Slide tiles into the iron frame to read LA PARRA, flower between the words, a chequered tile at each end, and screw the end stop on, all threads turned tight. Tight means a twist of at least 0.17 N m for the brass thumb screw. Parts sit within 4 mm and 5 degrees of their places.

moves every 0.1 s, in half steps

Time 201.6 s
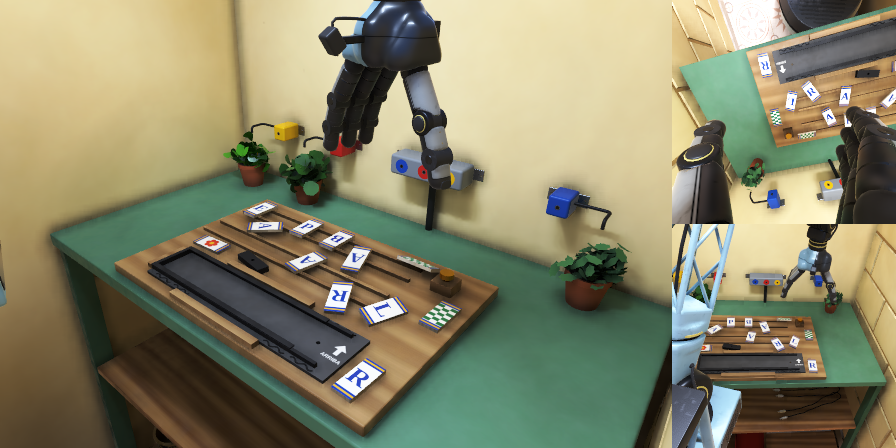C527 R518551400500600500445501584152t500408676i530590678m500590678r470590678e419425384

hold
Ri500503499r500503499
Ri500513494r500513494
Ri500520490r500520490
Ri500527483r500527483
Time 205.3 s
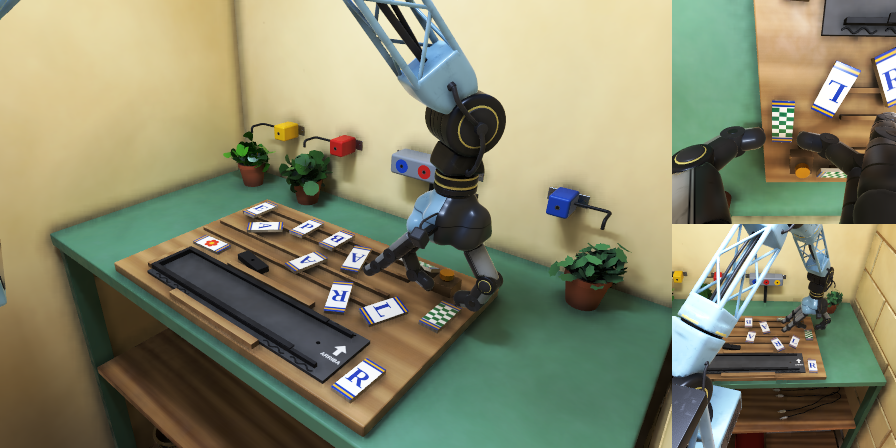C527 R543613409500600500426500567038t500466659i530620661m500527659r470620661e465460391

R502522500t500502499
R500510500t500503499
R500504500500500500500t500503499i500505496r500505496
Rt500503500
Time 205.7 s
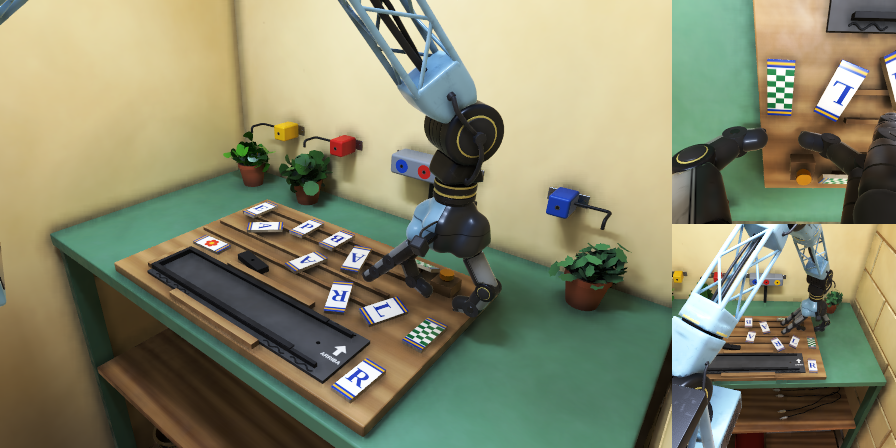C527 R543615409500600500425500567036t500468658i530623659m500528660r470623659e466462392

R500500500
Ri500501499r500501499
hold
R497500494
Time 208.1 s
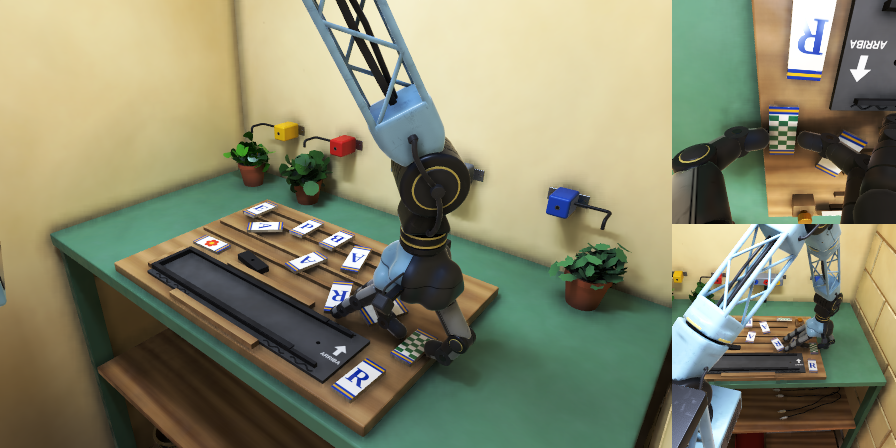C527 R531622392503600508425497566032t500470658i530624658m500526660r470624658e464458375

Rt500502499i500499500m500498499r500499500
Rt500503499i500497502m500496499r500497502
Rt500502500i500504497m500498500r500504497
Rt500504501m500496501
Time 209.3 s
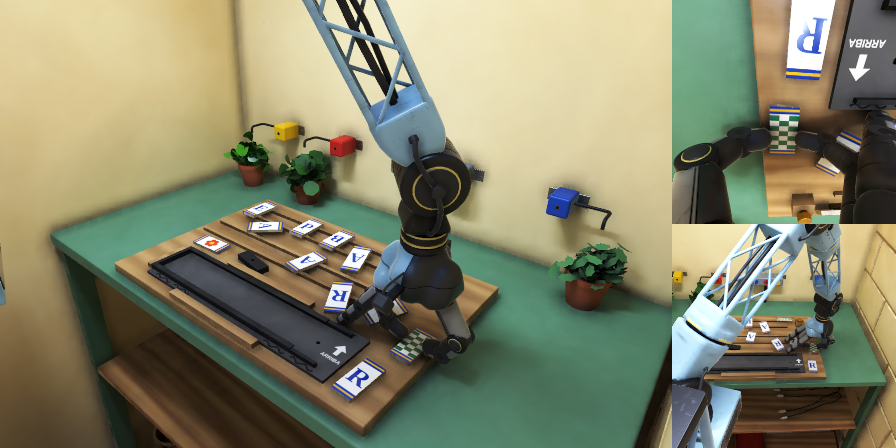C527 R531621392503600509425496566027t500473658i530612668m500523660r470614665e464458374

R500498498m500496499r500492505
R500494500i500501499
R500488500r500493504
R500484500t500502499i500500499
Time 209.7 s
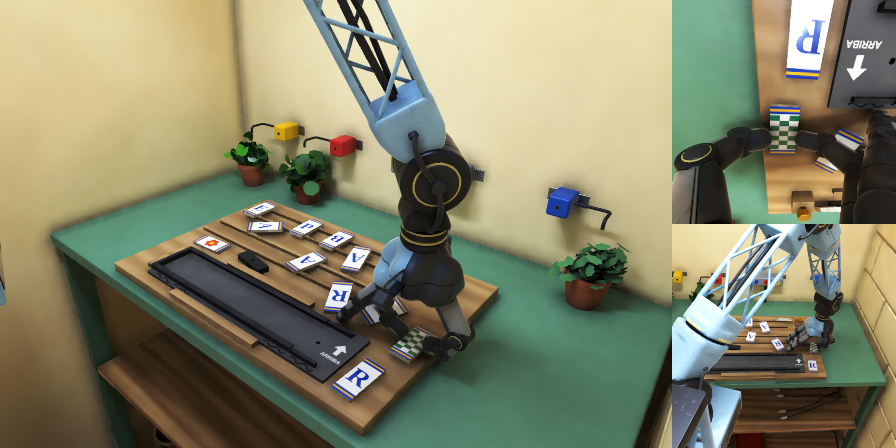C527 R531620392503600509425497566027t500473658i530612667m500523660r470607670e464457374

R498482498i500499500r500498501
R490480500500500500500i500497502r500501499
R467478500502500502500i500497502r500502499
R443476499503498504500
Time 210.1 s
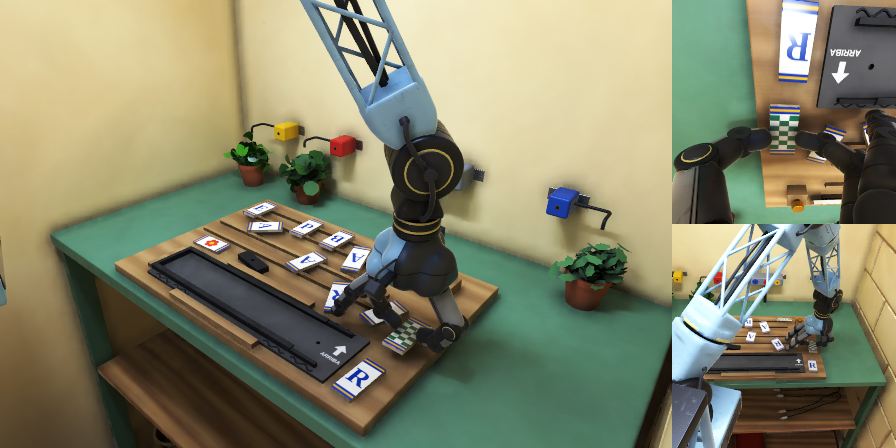C527 R526616392503600509425496566027t500473658i530609669m500523660r470608669e460454373

R412484497505496505500i500499500m500497498r500502499
R395494496505496507500i500501499
R391500495505496507500
R405500496505498507500m500497499r500501499
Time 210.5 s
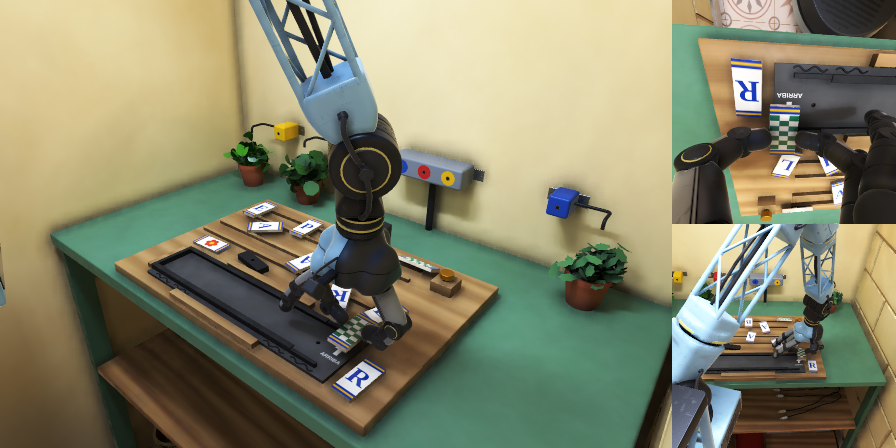C527 R506614391499599513424491564027t500473658i530609668m500523660r470609669e453446369

R432498497
R459500498503498504500
R482500499
hold
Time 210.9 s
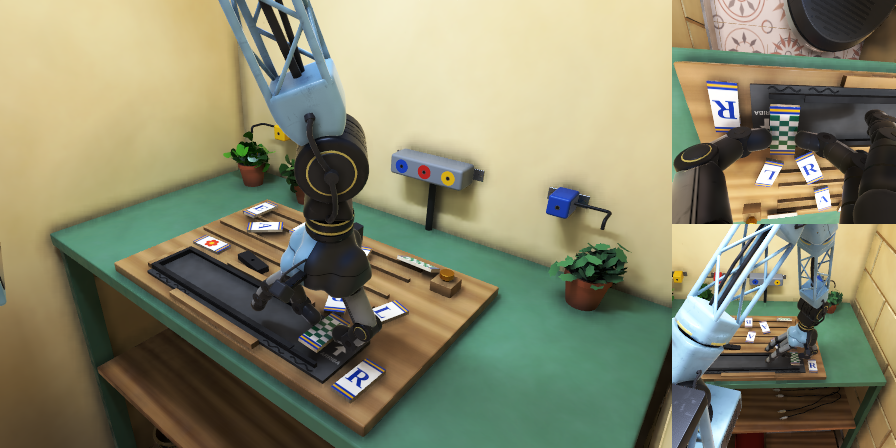C527 R498614391497599514423489563027t500473658i530610668m500523660r470610668e450444365

R502500500500500502500
hold
hold
R500506498493500505500
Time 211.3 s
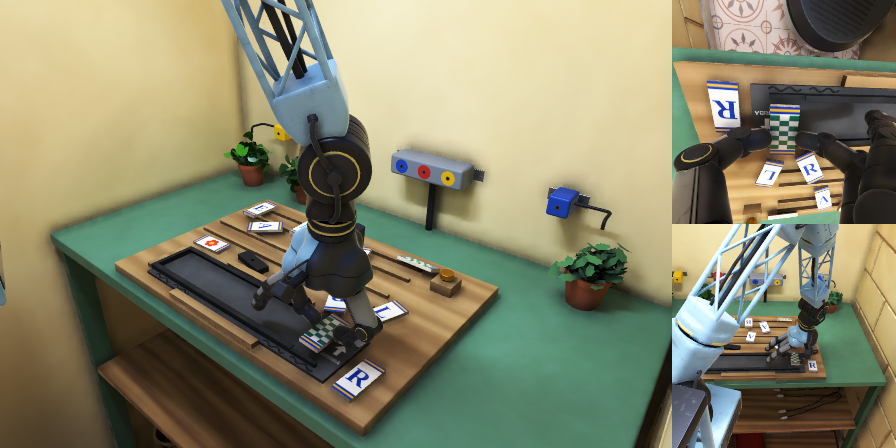C527 R498615391496599514423488563027t500473658i530610668m500523660r470610668e450444365

R501514496488500511500i500502499r500501500
R502518500r500502499
R500514498i500502499r500502499
R500508500498500500500i500502499r500502499
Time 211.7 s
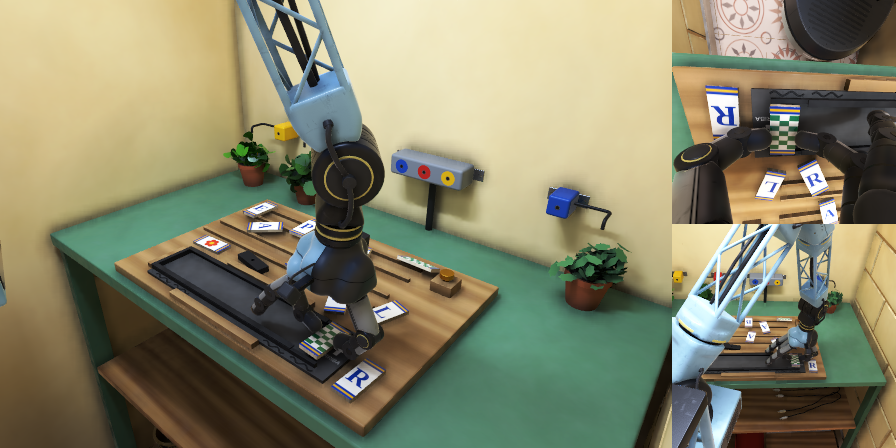C527 R498618390492599509424488564027t500473658i530612667m500523660r470612667e453446370

R503506504t500501500i500501499m500498500
R503508504504500497500i500499500m500499500r500499500
R500508498507500495500t500499500i500499501m500501500r500498501
R497506496509500492500
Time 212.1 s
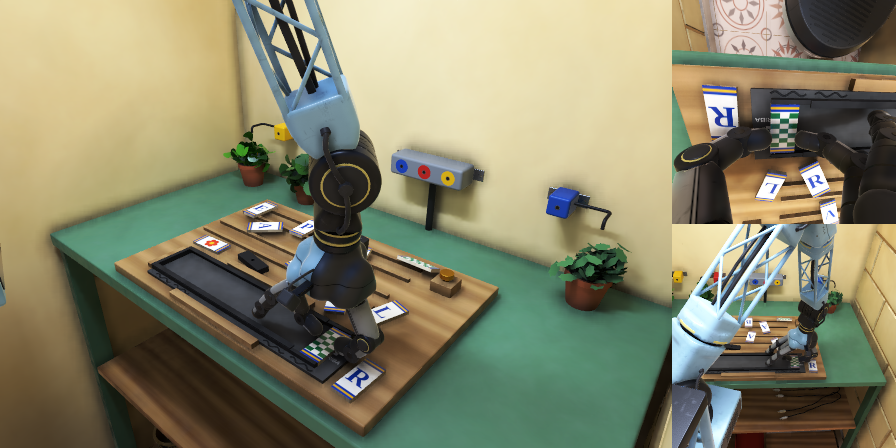C527 R498619390494599511423488563027t500473658i530612667m500524660r470611667e454447369

R498504500t500498500i500501499m500502500r500502499
R491504504496500503500t500497500i500506495m500504500r500507495e500500522
R483502507490500510500i500509493r500510493e500500555
R475500519489500508500i500509493r500509493
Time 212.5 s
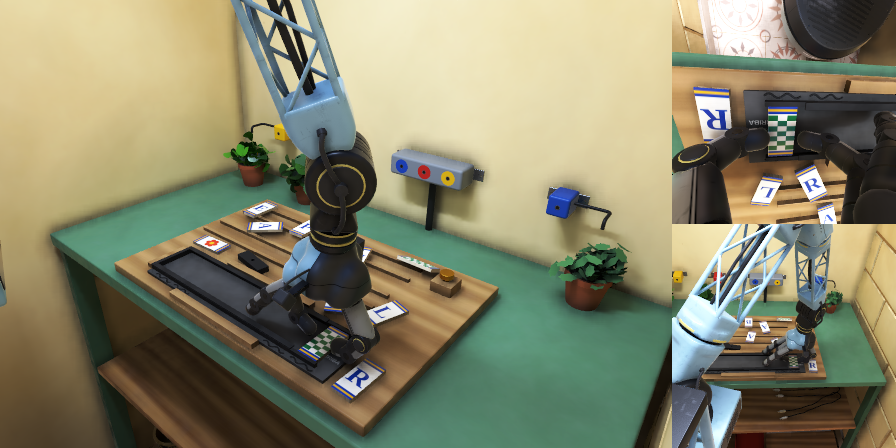C527 R496620392492599509424488564034t500470658i530619662m500527660r470620661e454447371

R466498525
R459498530
R456500537
R458500537r500503498
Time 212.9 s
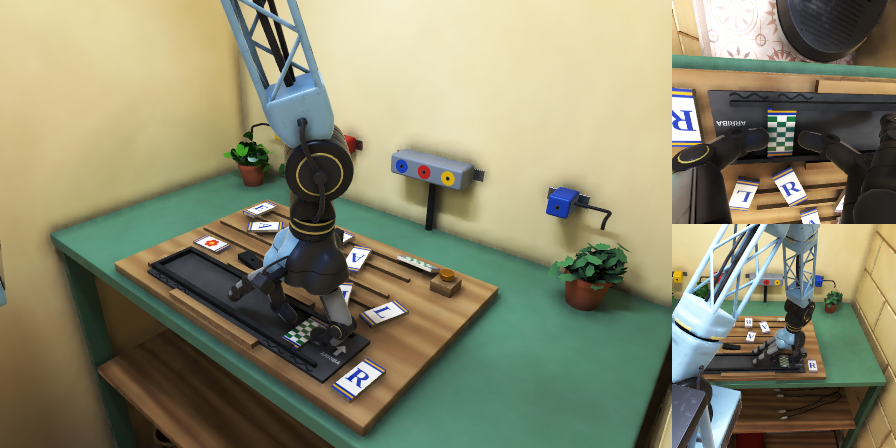C527 R488620398491599507424488564034t500470658i530622659m500528660r470619662e452445378

R463500530
R475500519r500504496
R484500513r500502498
hold
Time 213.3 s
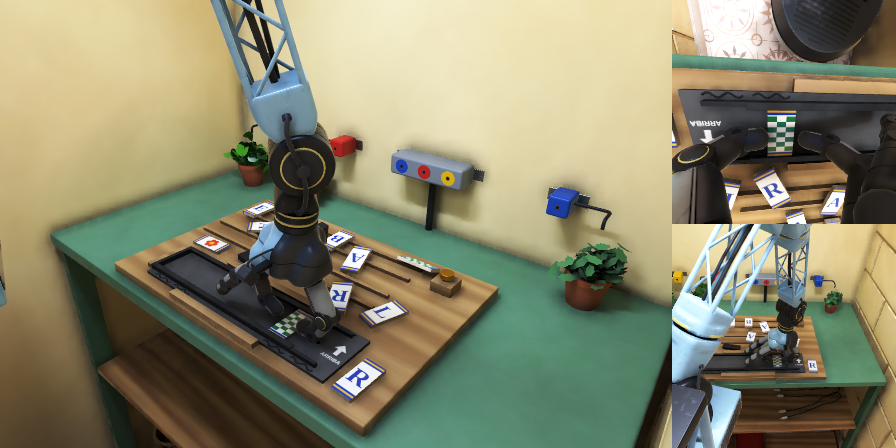C527 R483620402491599507424489564035t500469658i530622659m500528660r470623659e450444381

hold
hold
R502494500i500501499r500501499
R504486499i500502498
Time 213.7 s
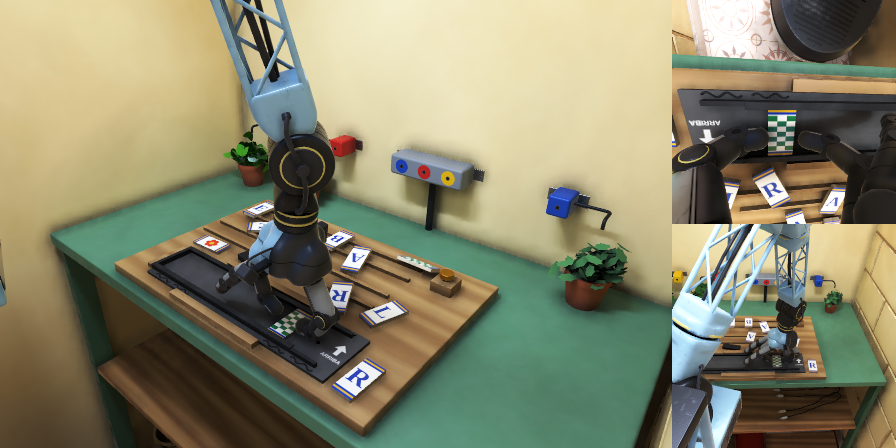C527 R483619402491599508424488564035t500469658i530623658m500528660r470623658e450444381

R504482497r500501499
R504482499r500501499
R515478503500506502500
R532474510502510502500
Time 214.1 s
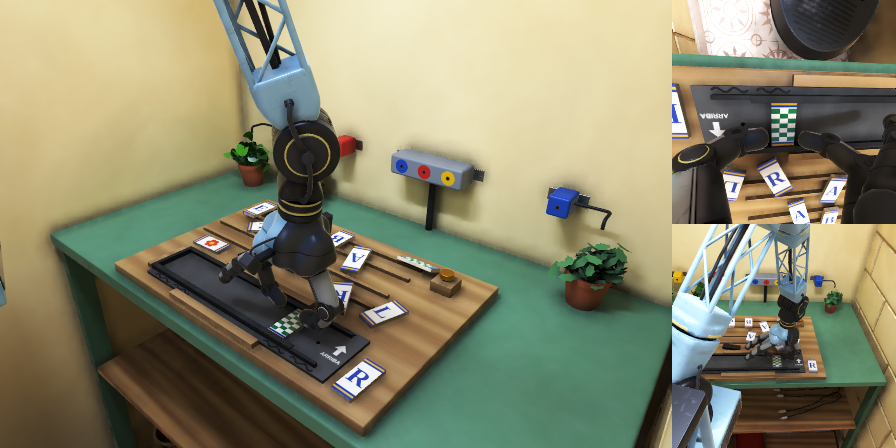C527 R486615402491599508426488566035t500470658i530624657m500528660r470624657e447442380

R558480517502518502500
R582492523502524502500e523520514
R603500529503530504500e536534519
R612502529503534504500
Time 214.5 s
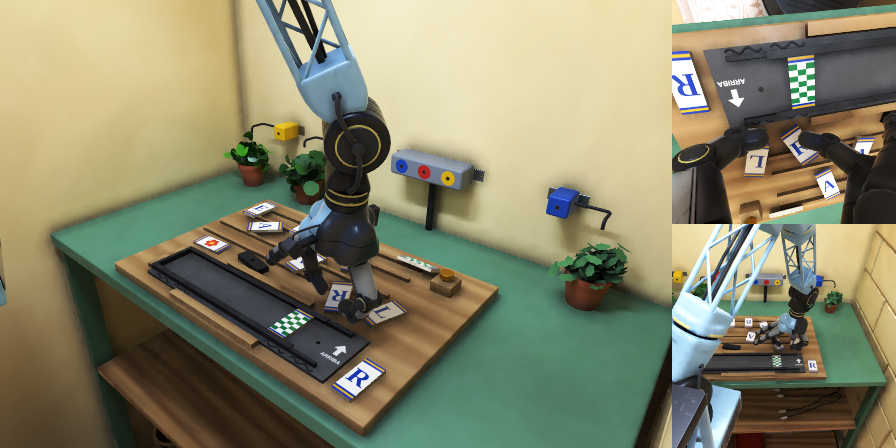C527 R503613407491599511439485578035t500470658i530624657m500528660r470624657e451445382

R605502527504532501500
R586506522504526501500
R560512515502518500500
R536514509502510500500
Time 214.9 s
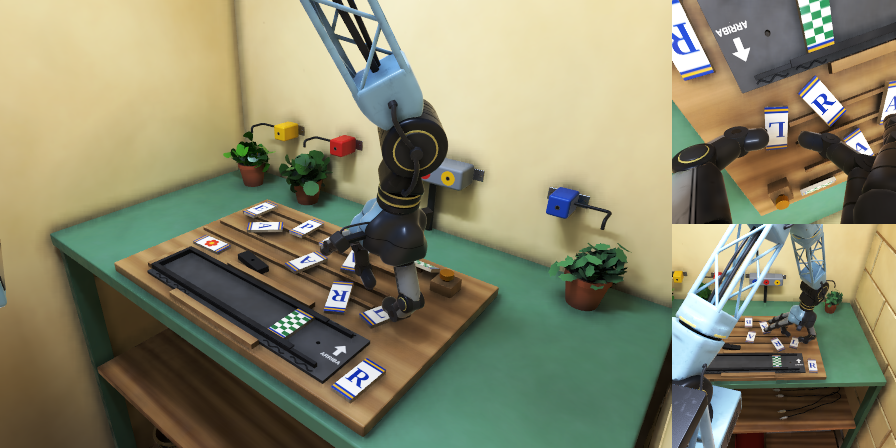C527 R519615411491599515453483587035t500470658i530624657m500528660r470624657e459453384

R517510505502504498500
hold
hold
hold
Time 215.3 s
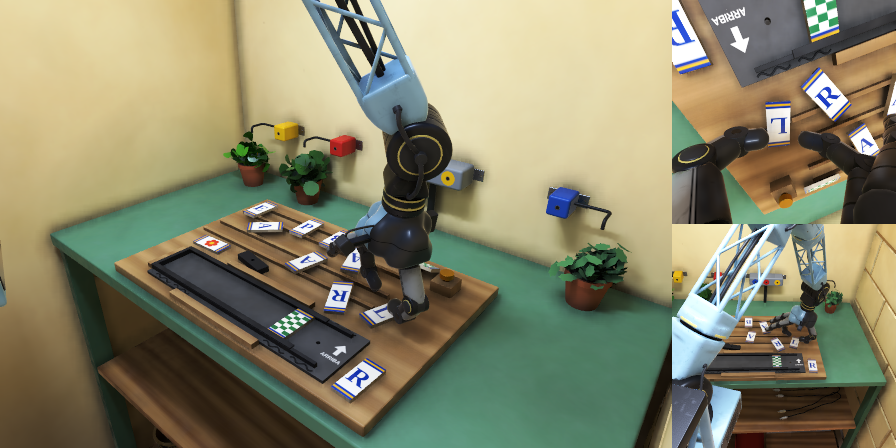C527 R521615411492599515454483587035t500470658i530624657m500528660r470624657e461455384

R505502503486504492500e491494536
R511504506475508487500e484494564
R508508511478506490500e489500557
R503516504
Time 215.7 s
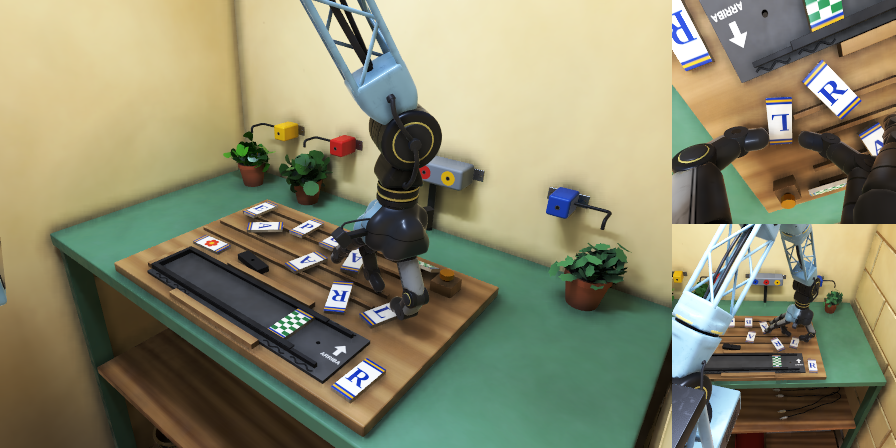C527 R522617412498600503457496590035t500470658i530624657m500528660r470624657e459454392

R501522496
R500526500500500498500t500502500m500498500
R500520502i500499501m500497499r500499501
R500514500i500501500m500499500r500501500
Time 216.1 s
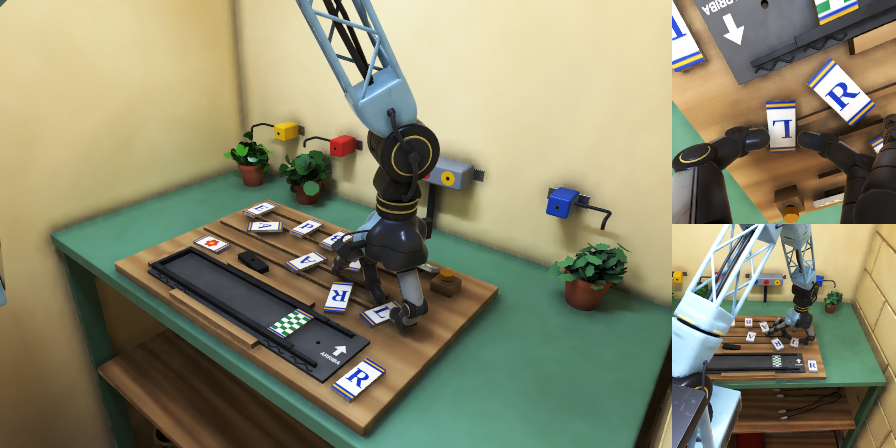C527 R523621412499600503457497590032t500471658i530624657m500526660r470624657e461457394

Ri500500501m500498499r500500501
Ri500501500m500501500r500499500
Rm500501500r500499500
Rt500503500m500497500r500501499
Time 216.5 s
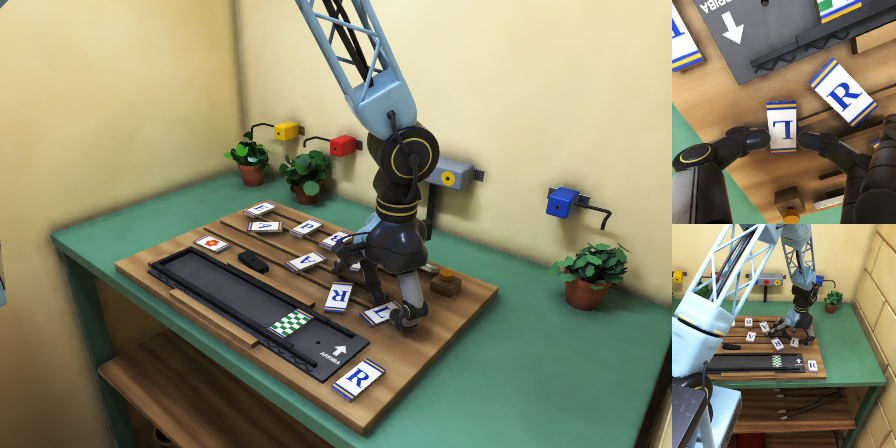C527 R523622412499600503457497590031t500471658i530625657m500526660r470623657e461457394

Rt500505500m500495500
hold
Rt500500499m500499499
Rt500502498i500496503m500496498r500496503
Ri500493506m500495497r500493506
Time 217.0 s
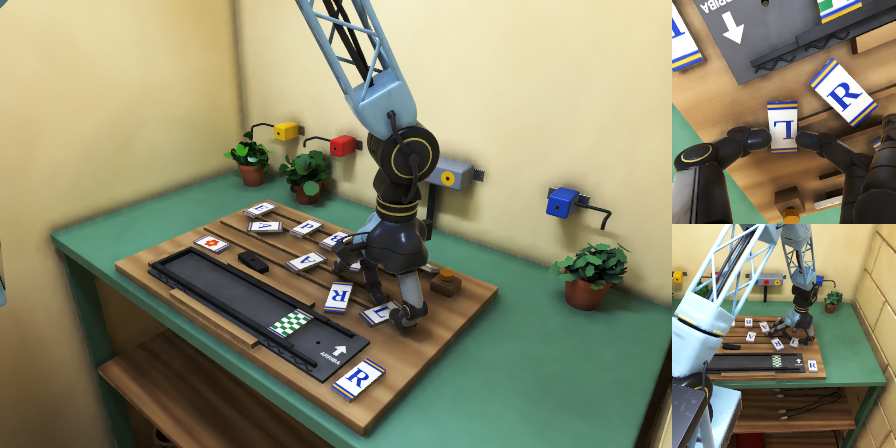C527 R523622412499600503457497590028t500473658i530622659m500524660r470622659e461457394

Rt500503498i500493506m500495498r500492506
Ri500492506r500492506
Ri500492506r500492506
Ri500492506r500492505
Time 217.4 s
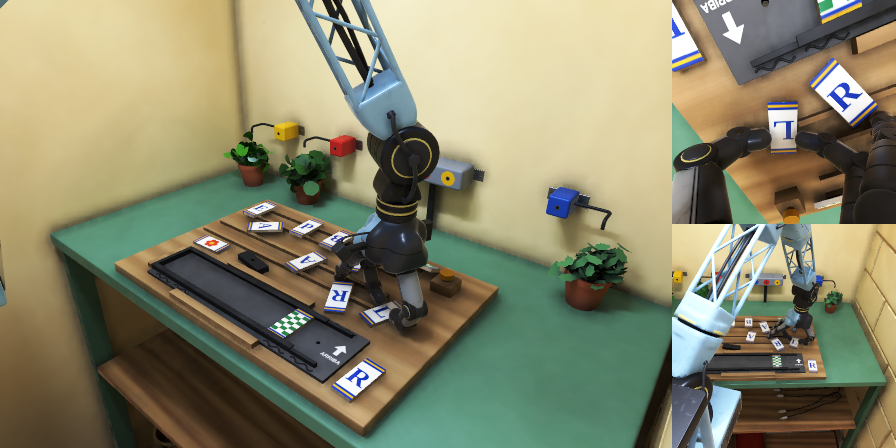C527 R523622412499600503457497590028t500473658i530613666m500524660r470612666e461457394

Ri500492505r500492505
Rt500503499i500492505r500492505
R500496500m500496499r500495503
R500492500i500495503r500496503
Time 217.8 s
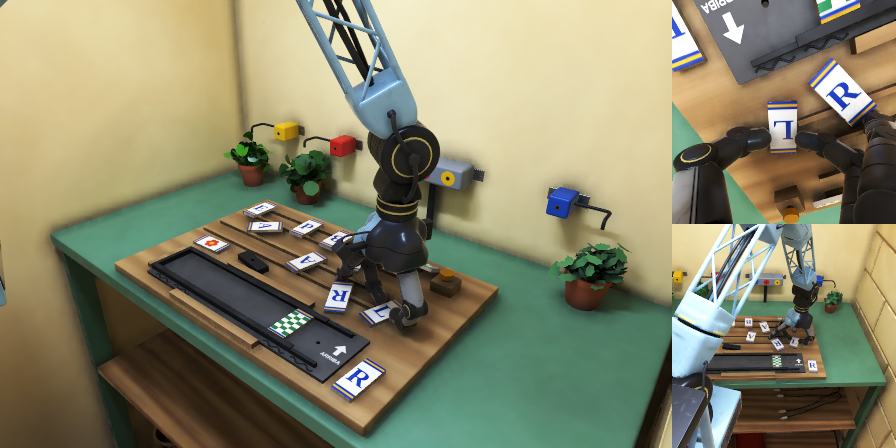C527 R523621412499600503456496590028t500472658i530606671m500523660r470605671e461457393

R500486500i500497501r500498501
R500482500i500499500
R500480500i500502499r500502499
R498478498
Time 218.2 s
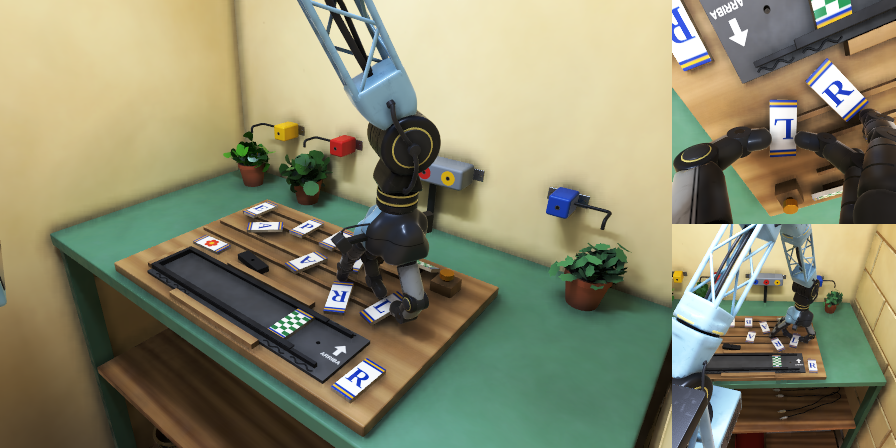C527 R523618412499600503457497590027t500473658i530605671m500523660r470605671e459455393

R493476495500498500500
R483480485502490502500i500501499r500501499
R466490470503482504500
R448496451505474503500
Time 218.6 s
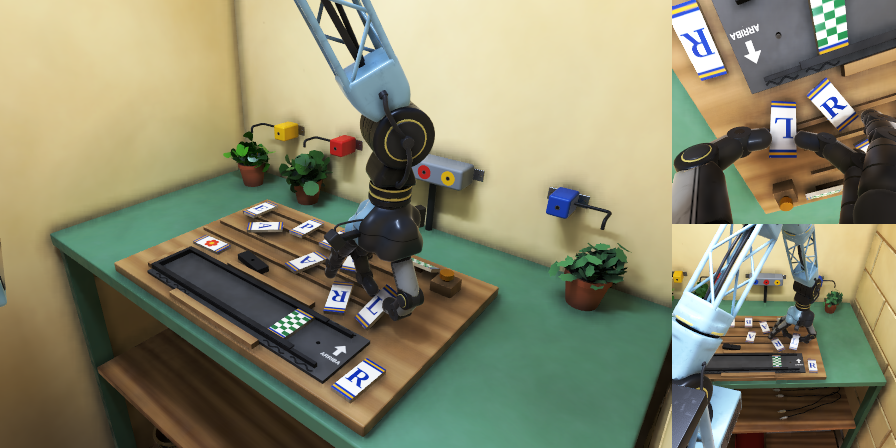C527 R518615408498600504449495586027t500473658i530606670m500523660r470606670e457451389

R429498438507464505500
R424500431507460505500
R428500432505462505500i500501500r500501500
R441502450505472505500e487486452
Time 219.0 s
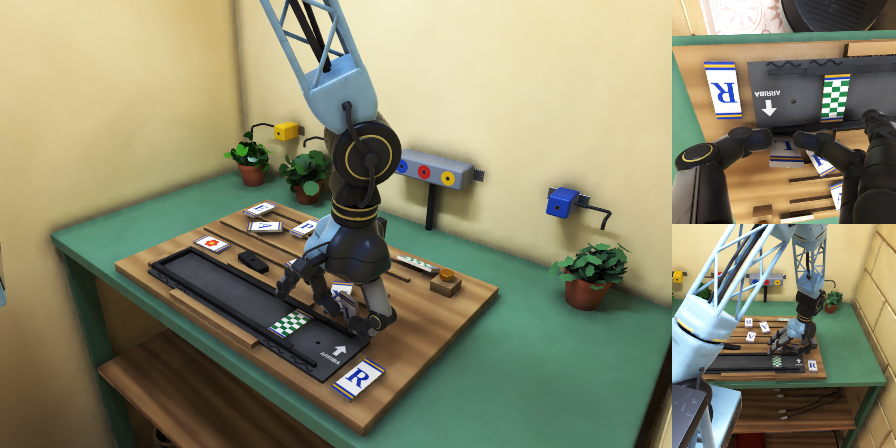C527 R503614395494600507428491569023t500475657i530607670m500521659r470608669e453446374

R461500467503482506500t500502500i500501500m500498500e492492471
R480500483501490504500t500500501i500517487m500500501r500517487
R493500493t500503501m500497501
R498500498t500505500m500496501r500513490
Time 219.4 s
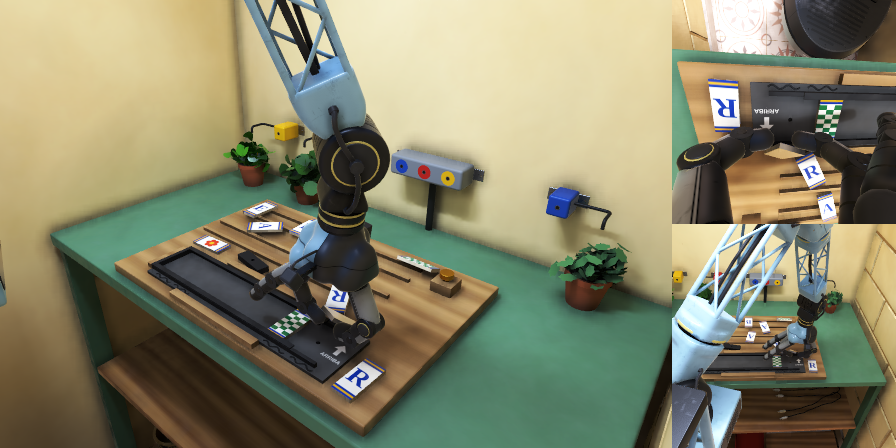C527 R498614392491599508424488564019t500476658i530622659m500519660r470622659e452445370

R500500500500500500500t500505500m500495500
Rt500505500m500495500
R500500500t500504500m500495500
Rt500504500m500495500
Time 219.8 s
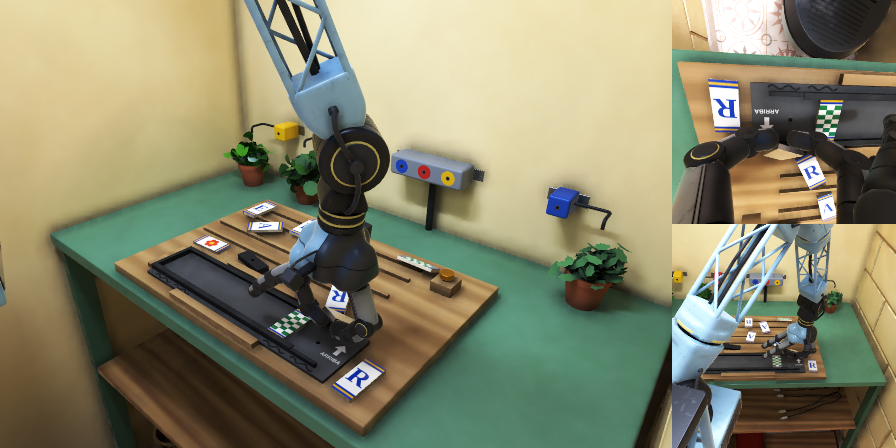C527 R499615392491599508424489564008t500482658i530624657m500513660r470625657e452445370

Rt500504500m500495500
R501500506500498500500t500497500m500507500
R502500520502492498500t500492500m500512500
R504502544503482493500t500488500m500514500
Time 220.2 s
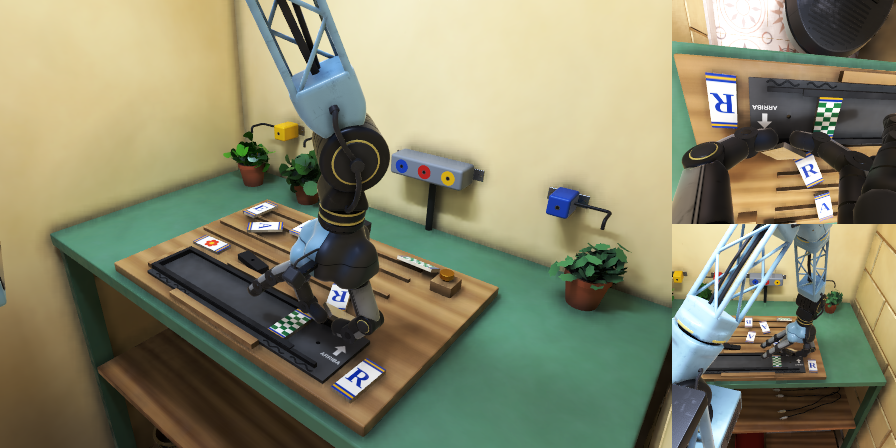C527 R499615394492599508422489561017t500479658i530624657m500519660r470625657e452445371

R507502570506470489500t500489501m500511500
R509502590508464486500
R510502596508462486500t500496500
R508502584508466488500t500498499
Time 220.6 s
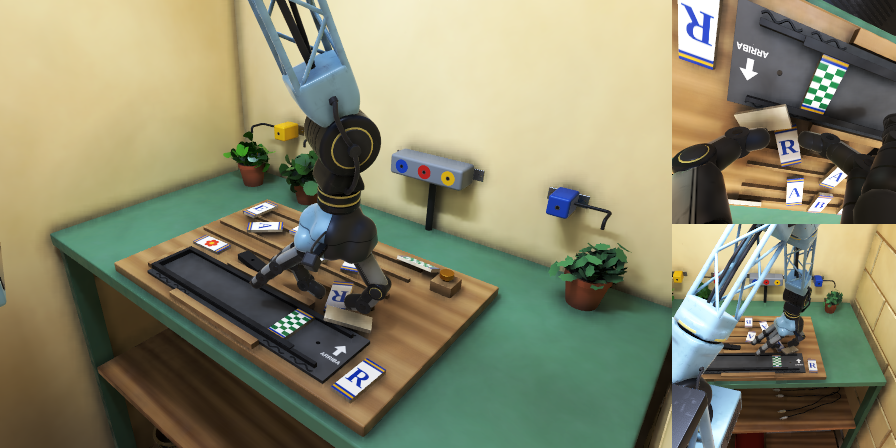C527 R501615412498599511408494539034t500470658i530624657m500528660r470625657e453446375

R505502558506476491500
R504500530505486495500
hold
R500500502
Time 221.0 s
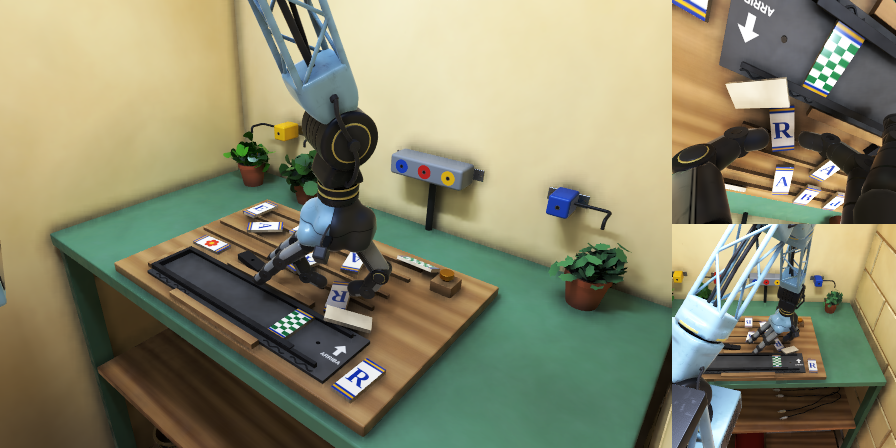C527 R502615418500599513405496530035t500470658i530624657m500528660r470625657e454447376

hold
hold
R500498500500510500500
R500496500498522500500
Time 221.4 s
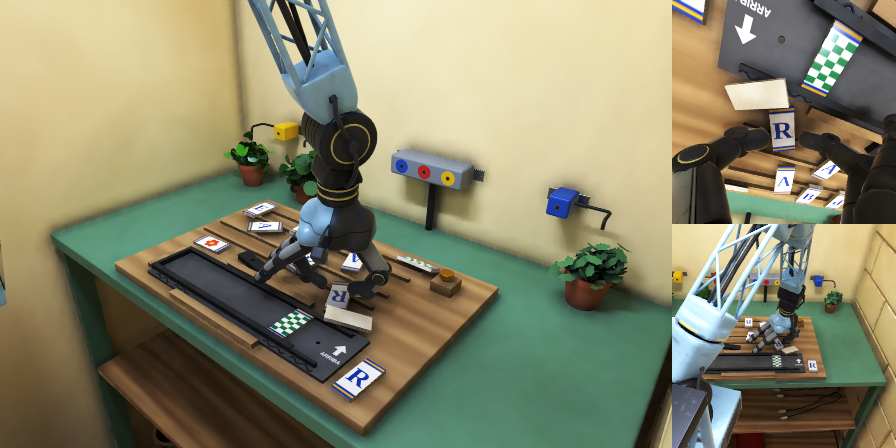C527 R502615418501599514406496535035t500470658i530624657m500528660r470625657e454447376

R500496502496540501500
R501496504496556503500
R501498504495576505500
R500500502495588505500e475492582
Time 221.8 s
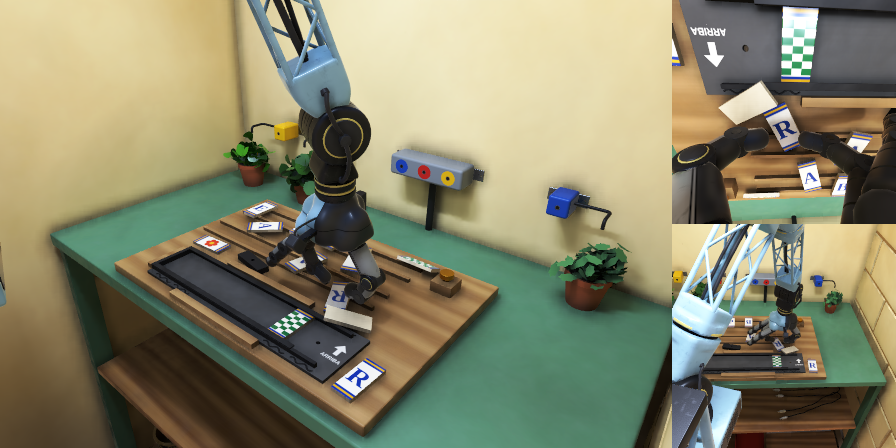C527 R502615418503599510431495572035t500470658i530624657m500528660r470625657e451445385

R501500504495596507500
R501500504495596507500
R502498502496596509500
R502500502498596509500
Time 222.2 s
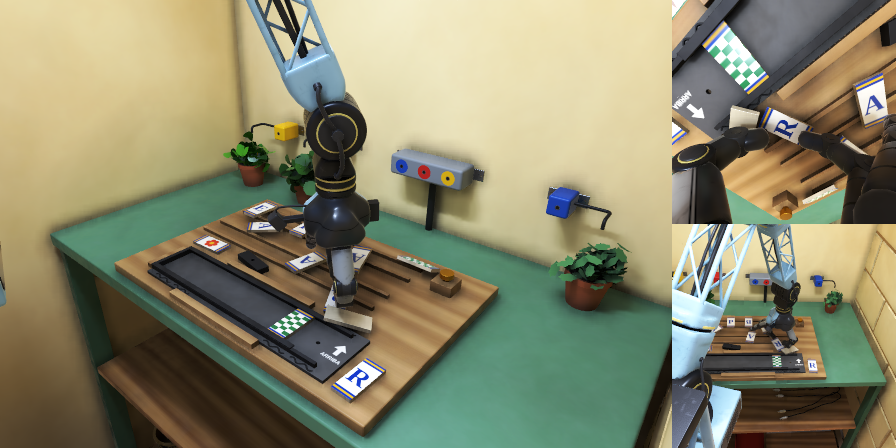C527 R503615419503600506493495600035t500470658i530624657m500528660r470625657e447445401

R501500504500596508500
R502500502502596508500
R502500502503596507500e488506543
R502500502505598507500
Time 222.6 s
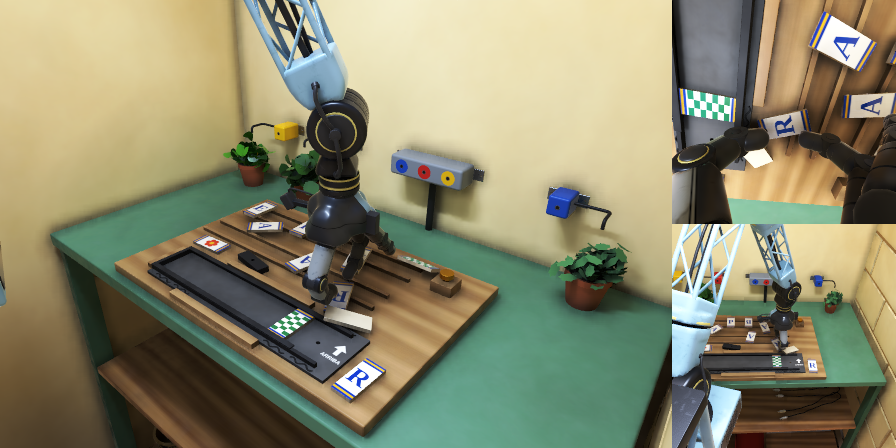C527 R503615419501600506559494581035t500470658i530624657m500528660r470625657e444446410

R500500502507596505500
R500500500507596505500
R500500500507596505500
R500500502509594502500e485502525
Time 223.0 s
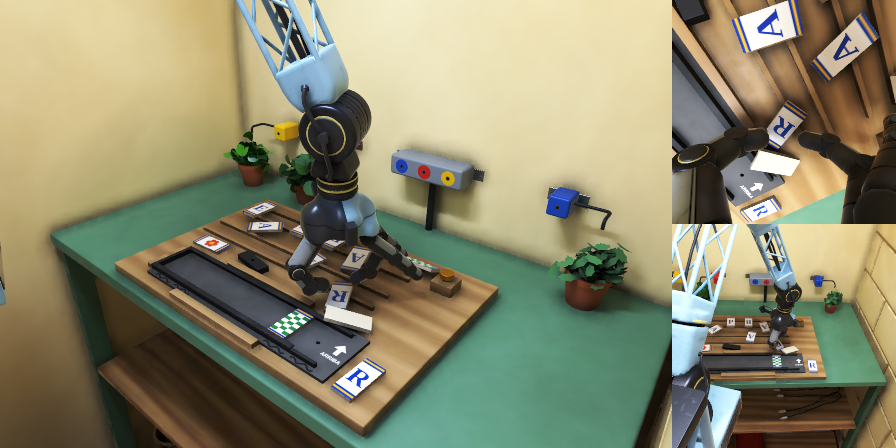C527 R503615419504599510597494523035t500470658i530624657m500528660r470625657e443447415

R500500502508582500500
R498498500506568499500
R500498500504548499500
R500500502502530500500
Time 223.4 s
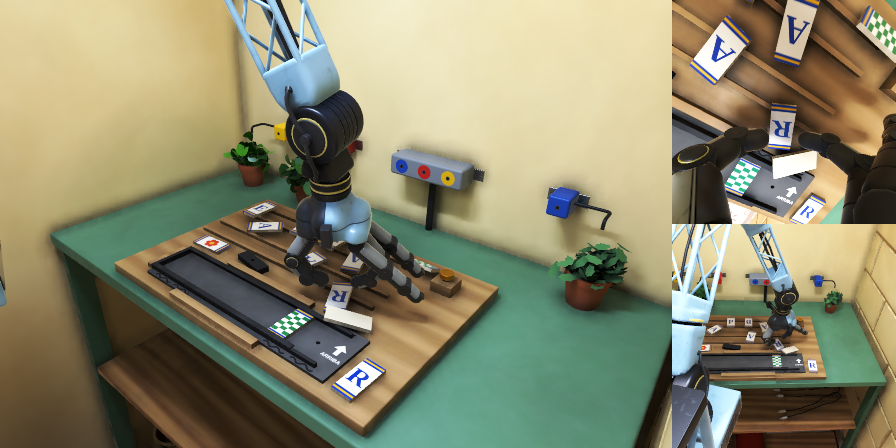C527 R503615419509599511598494479035t500470658i530624657m500528660r470625657e440447419

R500500502502514500500
R500500500
hold
hold
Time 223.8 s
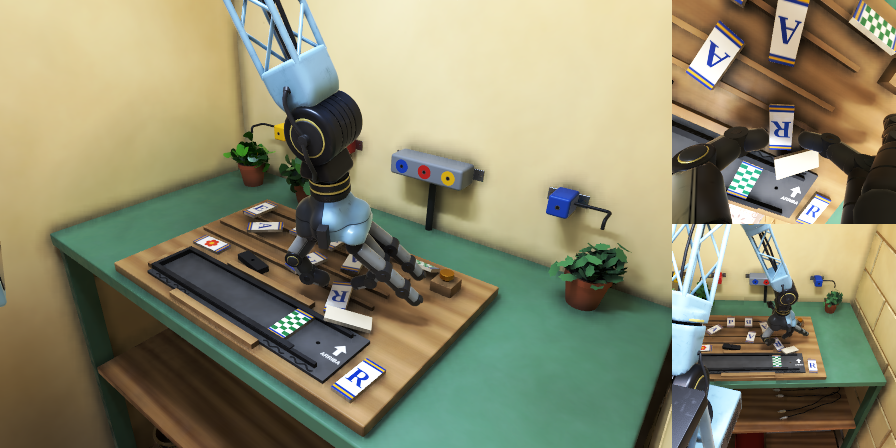C527 R503615419509599511597494475035t500470658i530624657m500528660r470625657e440447419

R498508498
R497518496500500498500
R498524498
R500522500t500502500m500498500
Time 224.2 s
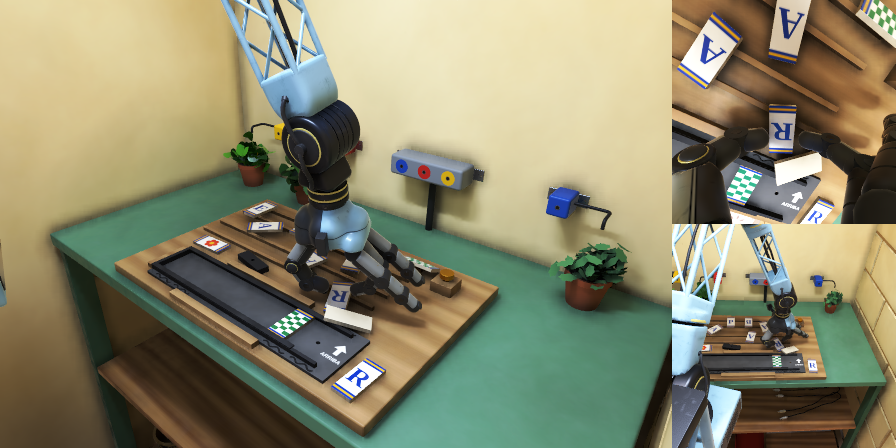C527 R503618419510599511597493475035t500470658i530624657m500528660r470625657e442448418

R500518502t500503500i500499501m500497499r500499501
R500512500t500502500i500501500m500499500r500499500
Rr500500499
R500500500r500501499
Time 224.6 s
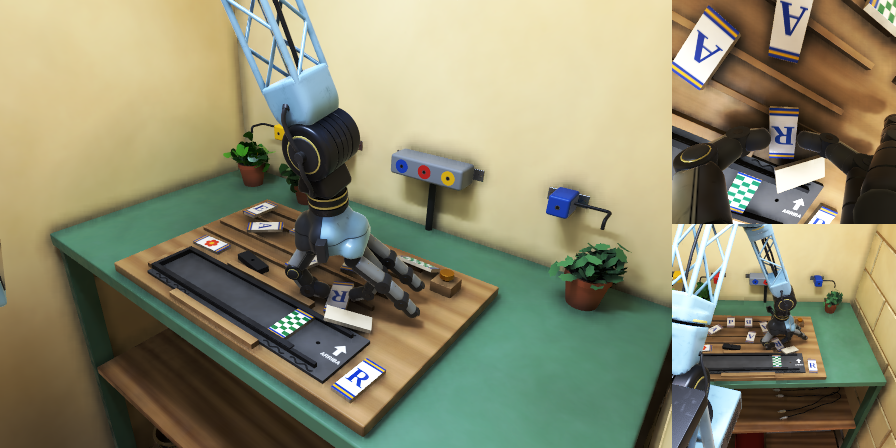C527 R503620419510599511597493475031t500472658i530625656m500526660r470624657e444450418

hold
Rt500502500m500496500
Rt500505500m500495500
Rm500495500
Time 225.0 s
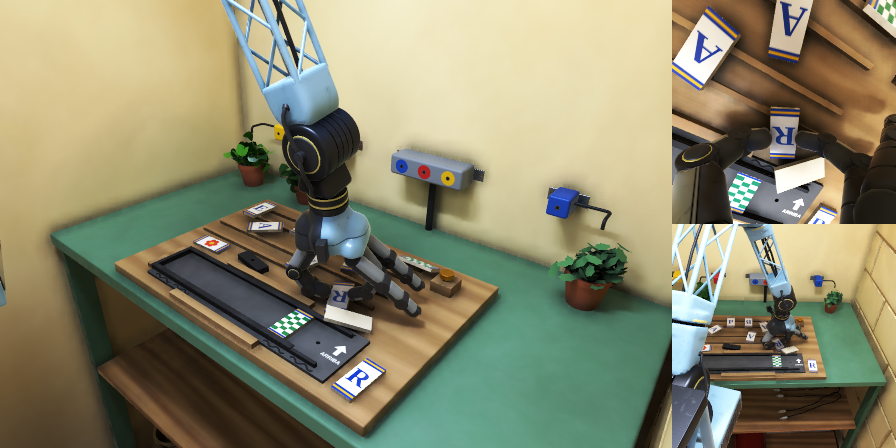C527 R503620419510599511597493475027t500474658i530625657m500524661r470625657e444450418

Rt500499500m500499500
Rt500500499i500498502m500496498r500498502
Rt500502498i500493506m500494497r500493506
Ri500493506r500493506
Ri500493506r500492506
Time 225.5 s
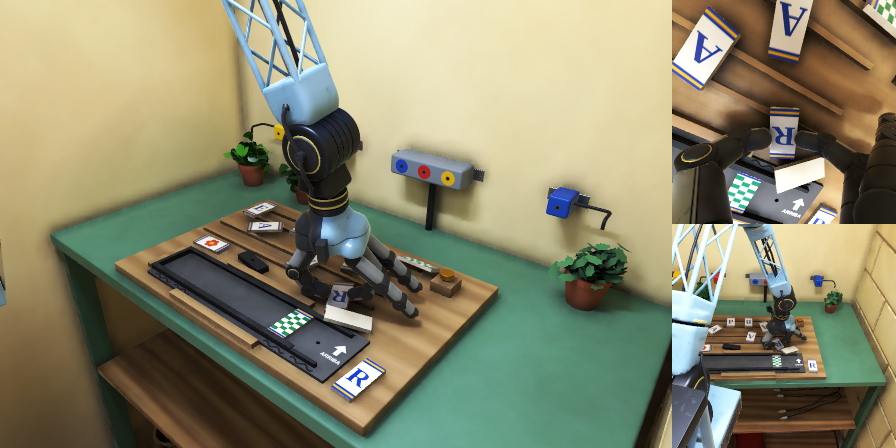C527 R503620419510599511597493475027t500473658i530620661m500523660r470620661e444450418

Rt500503499i500492506r500492506
Ri500492506r500492506
Rr500492505
R500498500i500495503r500493504
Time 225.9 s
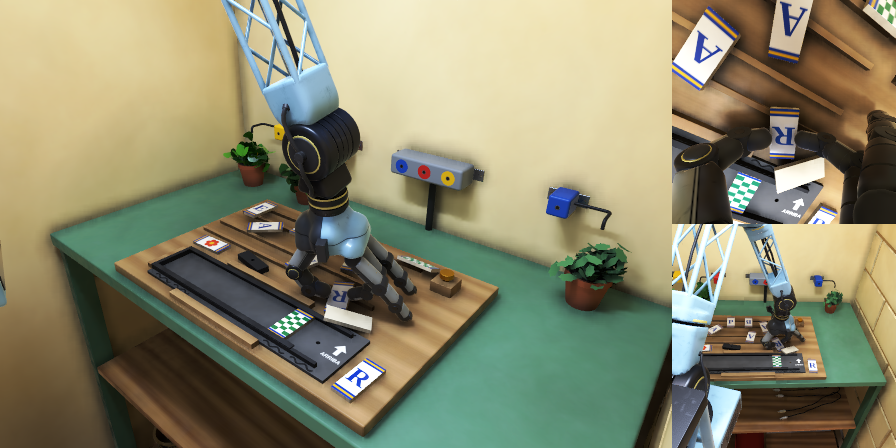C527 R503620419510599511597493475027t500473658i530611668m500523660r470610668e444450418

R500496500i500498501m500496498
R500490500r500498501
R500484500t500502499i500499500r500501500
R499482494498502500500i500499500r500502499
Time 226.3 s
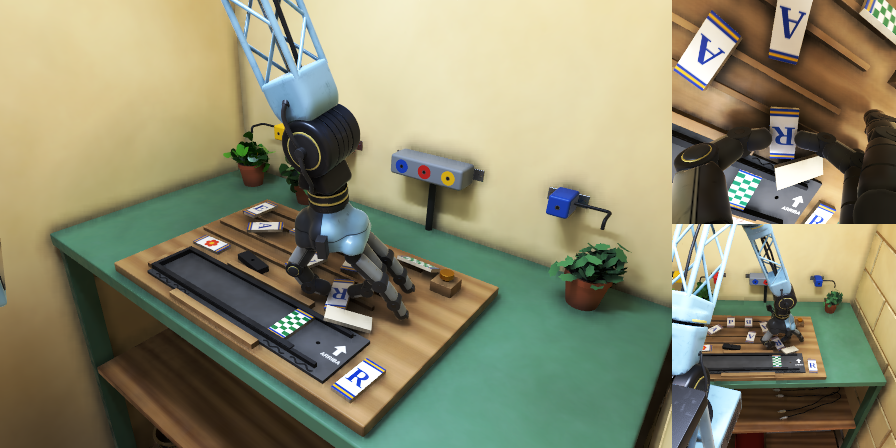C527 R503618420510599511597493475027t500473658i530608669m500523660r470606671e442448418

R497484484498506500500i500501499m500497499r500503498
R494482471496514503500r500503498
R492476449494522503500i500503498r500503498
R490476429491532504500r500503498
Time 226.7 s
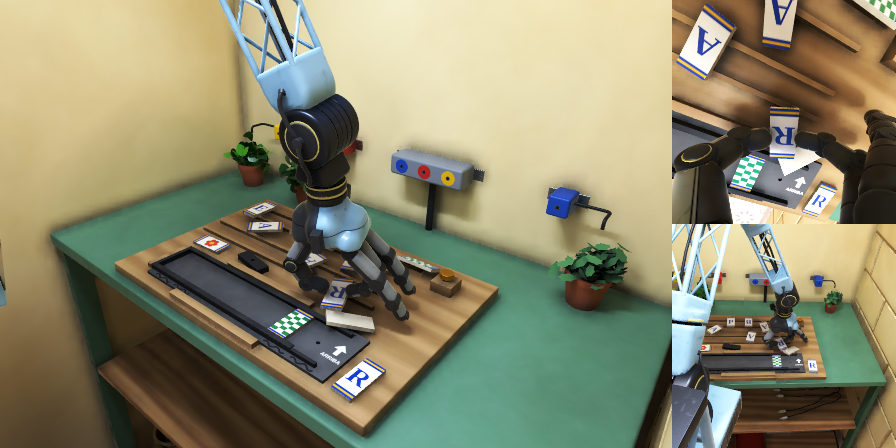C527 R502614413510599508594493467027t500473658i530609668m500523660r470609668e439446419

R486484409489540504500i500502499e485500525
R486496405489542506500i500502499e497512527
R488504417489536506500r500501499
R489510435491528506500r500501499
